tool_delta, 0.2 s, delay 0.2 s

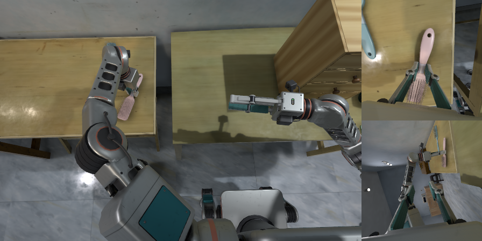R 170 619 231, -98 14 15, 14 99 -2, 45. L -214 879 380, 0 100 -1, 95 0 -32, 21. Camera 1649, 0 96 27, 100 0 0

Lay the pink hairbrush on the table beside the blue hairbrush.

R500500500500500500500 L500500512500500500479
